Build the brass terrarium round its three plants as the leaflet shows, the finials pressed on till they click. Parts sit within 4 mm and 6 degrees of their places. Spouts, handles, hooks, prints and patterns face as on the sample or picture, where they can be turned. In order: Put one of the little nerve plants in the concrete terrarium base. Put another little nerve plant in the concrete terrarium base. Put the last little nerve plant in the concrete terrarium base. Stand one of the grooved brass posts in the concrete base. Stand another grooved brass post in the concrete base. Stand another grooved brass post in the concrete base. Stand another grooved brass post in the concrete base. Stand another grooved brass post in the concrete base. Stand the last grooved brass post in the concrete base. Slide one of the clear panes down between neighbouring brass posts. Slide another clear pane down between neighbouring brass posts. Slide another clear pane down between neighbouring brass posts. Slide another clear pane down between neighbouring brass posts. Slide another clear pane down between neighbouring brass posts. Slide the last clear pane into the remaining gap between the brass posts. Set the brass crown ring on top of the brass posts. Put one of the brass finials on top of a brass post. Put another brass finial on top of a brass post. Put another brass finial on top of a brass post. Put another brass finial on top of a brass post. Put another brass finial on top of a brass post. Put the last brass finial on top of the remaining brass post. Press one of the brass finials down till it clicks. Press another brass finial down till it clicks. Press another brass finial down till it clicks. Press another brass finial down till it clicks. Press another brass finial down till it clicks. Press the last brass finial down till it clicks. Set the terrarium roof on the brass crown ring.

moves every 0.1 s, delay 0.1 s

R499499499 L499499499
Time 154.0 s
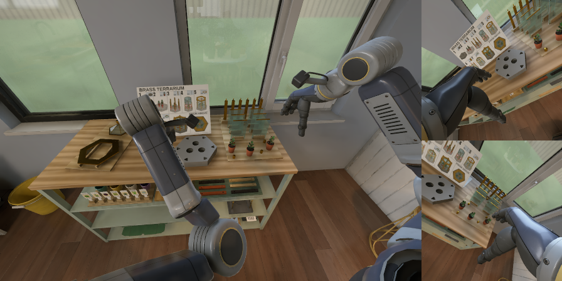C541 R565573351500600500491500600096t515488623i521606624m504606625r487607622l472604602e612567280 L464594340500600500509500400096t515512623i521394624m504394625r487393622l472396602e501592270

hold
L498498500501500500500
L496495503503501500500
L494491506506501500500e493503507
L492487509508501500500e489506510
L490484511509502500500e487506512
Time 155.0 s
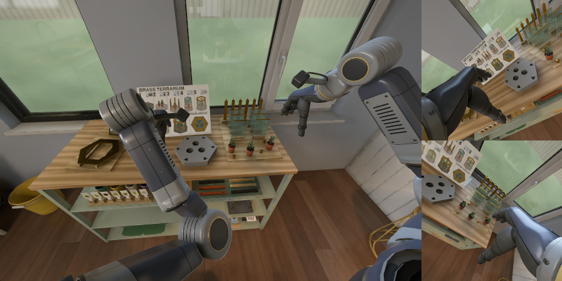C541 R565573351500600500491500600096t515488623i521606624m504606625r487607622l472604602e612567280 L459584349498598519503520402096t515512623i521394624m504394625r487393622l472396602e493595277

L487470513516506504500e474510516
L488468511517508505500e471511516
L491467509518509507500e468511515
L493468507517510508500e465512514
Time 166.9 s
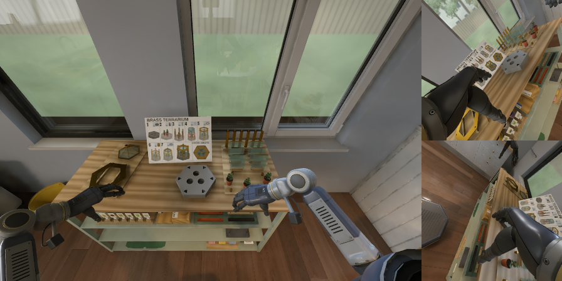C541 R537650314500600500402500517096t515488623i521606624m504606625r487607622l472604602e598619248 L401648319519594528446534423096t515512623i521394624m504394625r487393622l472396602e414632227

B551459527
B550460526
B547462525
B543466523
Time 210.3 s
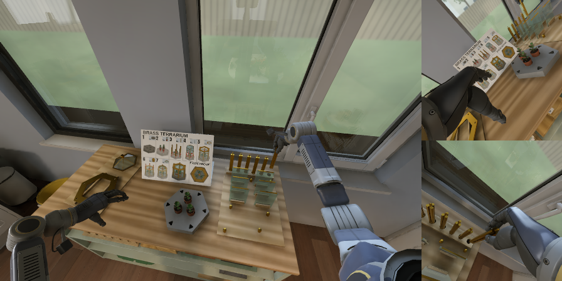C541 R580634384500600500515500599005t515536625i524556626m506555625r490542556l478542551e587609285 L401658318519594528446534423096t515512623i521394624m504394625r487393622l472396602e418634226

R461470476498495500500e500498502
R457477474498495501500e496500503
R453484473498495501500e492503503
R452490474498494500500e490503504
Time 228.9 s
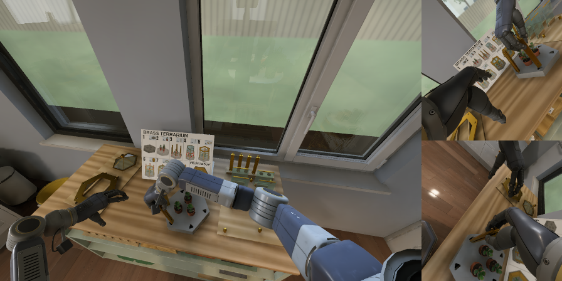C541 R448656320516599497403516517005t515535624i524556625m506554625r490543556l478542551e540610298 L401658319519594528446534423096t515512623i521394624m504394625r487393622l472396602e419634226

hold
hold
Rt499509497i498494498
hold
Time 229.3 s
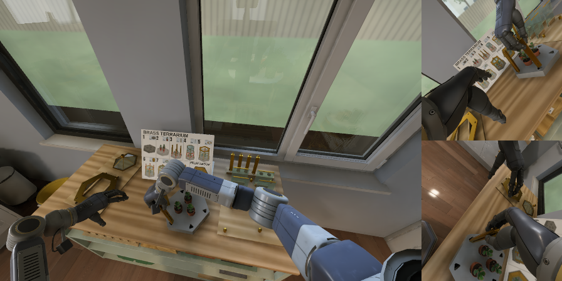C541 R448656321516599497403516517005t515535624i524556625m506554625r490543556l478542551e540610298 L401658319519594528446534423096t515512623i521394624m504394625r487393622l472396602e419634226

R502499499
hold
R502499499
hold
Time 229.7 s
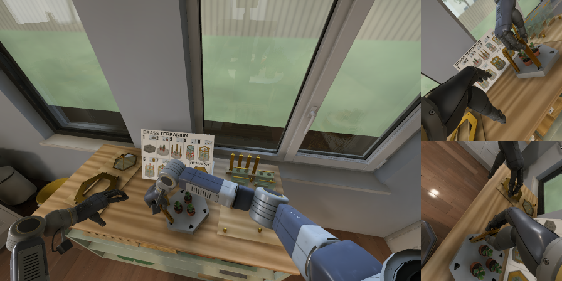C541 R448656321516599497403516517005t515535624i524556625m505554625r490543556l478542551e540610298 L401658319519594528446534423096t515512623i521394624m504394625r487393622l472396602e419634226

hold
hold
hold
hold
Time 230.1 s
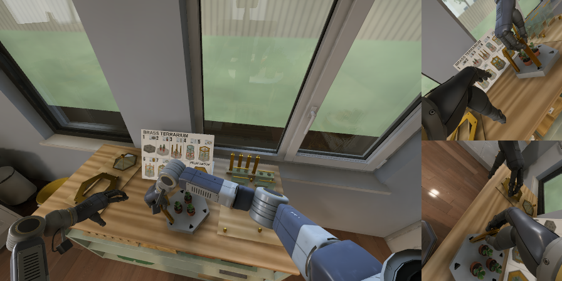C541 R449656321516599497403516517005t515535624i524556625m505554625r490543556l478542551e540610298 L401658319519594528446534423096t515512623i521394624m504394625r487393622l472396602e419634226

R501499498500501501500
R501500498500502502500
R501501498500503502500
R501503498
R500503498
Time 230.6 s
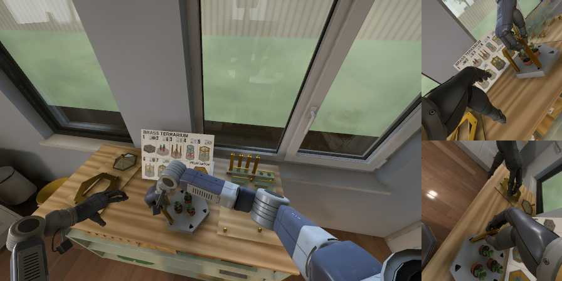C541 R448657320513599497403514520005t515535624i524556625m505554625r490543556l478542551e541612296 L401658319519594528446534423096t515512623i521394624m504394625r487393622l472396602e419634226

R498501499
R498500499501500501500
R501499499501500503500
R505499498501500504500
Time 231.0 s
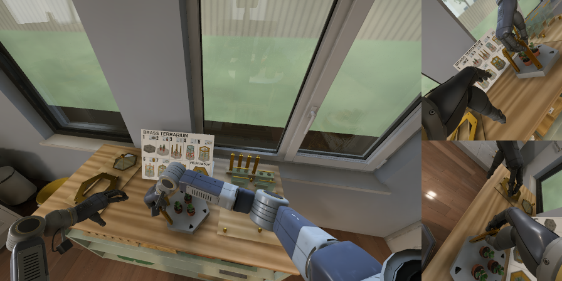C541 R447658320512599497403513520005t515535624i524556625m505554625r490543556l478542551e541612296 L401658319519594528446534423096t515512623i521394624m504394625r487393622l472396602e419634226

R508499498501500504500
R508500498500500504500
R507500499500500505500
R506501498501500505500
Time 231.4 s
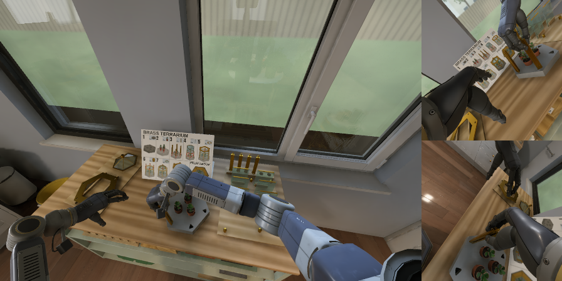C541 R450658320506600498402506520005t515535624i524556625m505554625r490543556l478542551e546616293 L401658319519594528446534423096t515512623i521394624m504394625r487393622l472396602e419634226

R507501498501500504500
R507501498501500504500
R507501498501500504500t501509498i498493498m501497499e510504495
R506502498
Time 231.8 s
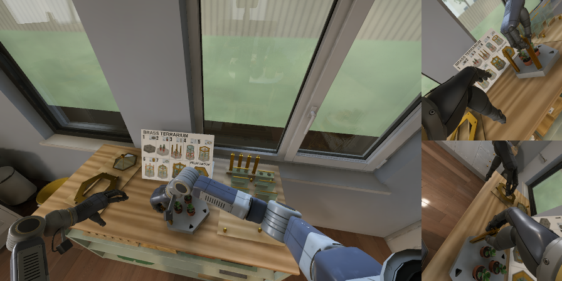C541 R452659319499600499402500520005t515535624i524556625m506554625r490543556l478542551e551619290 L401658319519594528446534423096t515512623i521394624m504394625r487393622l472396602e419633226

R503503498500500501500
R502505499500500501500
R502505499
R501504499
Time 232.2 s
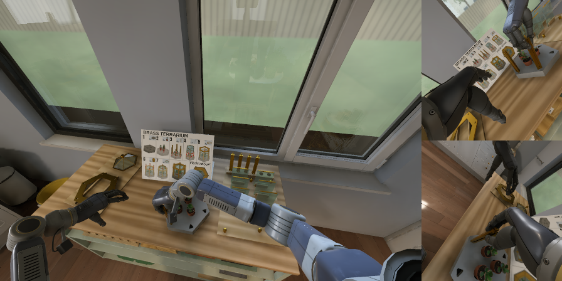C541 R453661319498600499402498520005t515535624i524556626m506554625r490543556l478542551e552620289 L401658319519594528446534423096t515512623i521394624m504394625r487393622l472396602e419634226

R501504499
hold
hold
hold
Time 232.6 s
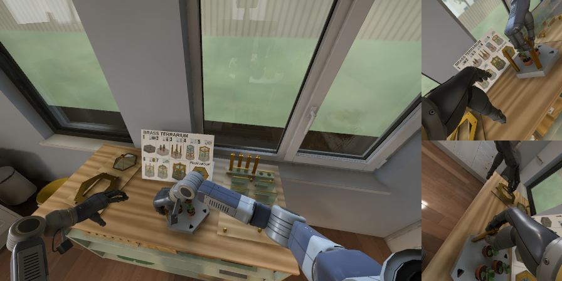C541 R453663319497600499402498521005t515535624i524556626m506554625r490543556l478542551e552620288 L401658319519594528446534423096t515512623i521394624m504394625r487393622l472396602e419634226

Rt500505499i499496499m500499500
Rt501500500i500499500m500499500
R501497499t500498500i500501500m500502500
R501495499t500497500i500503500m500503500
R501492499t499496500i500504500m500504500
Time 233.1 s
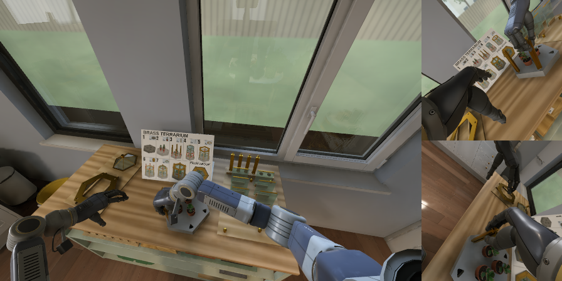C541 R453662319497600499402498520009t516533625i524558626m506556626r490543556l478542551e552620288 L401658319519594528446534423096t515512623i521394624m504394625r487393622l472396602e419634226

R501487499t500493499i500509499m500510499r500499502l500499501
R501482499t500490499i499512499m500514499r500497503l500499504
R502477499t500493500r500499505l500499503
R502471499r500499503l501499505
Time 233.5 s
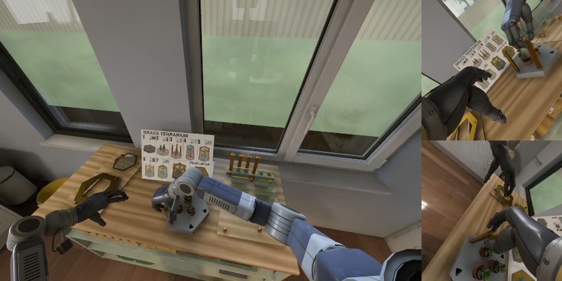C541 R453655319497600500402497520032t515523624i523570625m506570625r490541559l478540554e552619290 L401658319519594528446534423096t515512623i521394624m504394625r487393622l472396602e419634226

R504467501500501500500i500501500r500500502l500500503
R514471508500505500500m500500501r500500502l500500503
R527477516500510500500r500500502e516496503
R537485522500514500500r500500502e522500498
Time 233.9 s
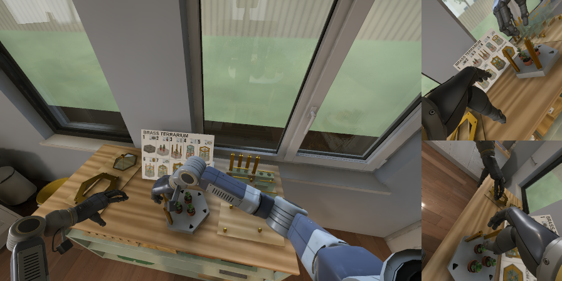C541 R459642323497600500404497528034t515522625i523571625m506571625r490541562l478540558e555616293 L401658319519594528446534423096t515512623i521394624m504394625r487393622l472396602e419634226

R542490526500516499500r500500502l501500501
R544494528500517499500r500500502
R545495528500518500500r500500502
R546497528500518500500l500499501
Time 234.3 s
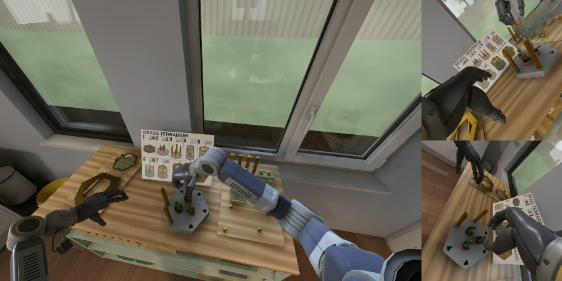C541 R477639335498600500414498552034t515522625i523571625m506571626r490541565l479540559e564618289 L401658319519594528446534423096t515512623i521394624m504394625r487393622l472396602e419634226

R545498529500518499500r500499501
R545499529500518499500e516499494
R546499529500517499500r500500501
R546500529500517499500
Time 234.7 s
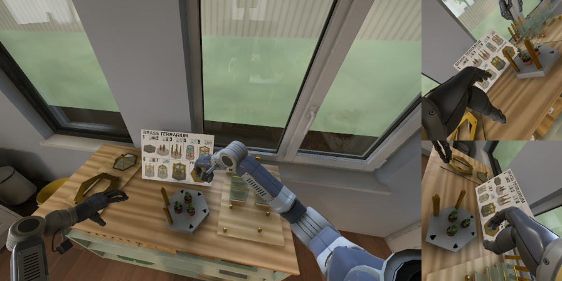C541 R494639347498600501429498570034t515522625i523571625m506571626r490540566l478539560e570619286 L401658319519594528446534423096t515512623i521394624m504394625r487393622l472396602e419634226

R545500529500518500500
R545501528500518500500
R545501528500518499500
R545501529500518499500e509494502
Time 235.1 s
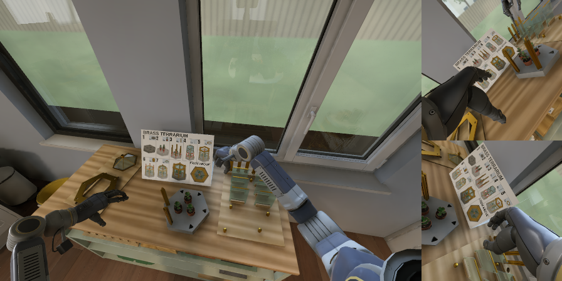C541 R516639361499600500453499589034t515522625i523571625m506571626r490540566l478539560e575619283 L401658319519594528446534423096t515512623i521394624m504394625r487393622l472396602e419634226

R545501529500518500500e509493503
R546503529500517500500e507494504
R545504528500517499500e505493506
R545504528501518499500e504491507
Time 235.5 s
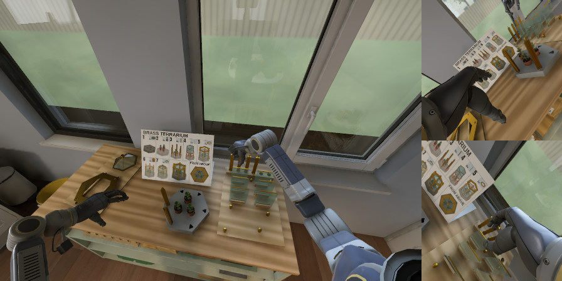C541 R534640373499600500475500597034t515522625i523571625m506571626r490540566l478539560e578617284 L401658319519594528446534423096t515512623i521394624m504394625r487393622l472396602e419633226

R544505528501518500500e503491508
R542507527500517500500e502490510
R539508525500516499500
R534510521500513499500
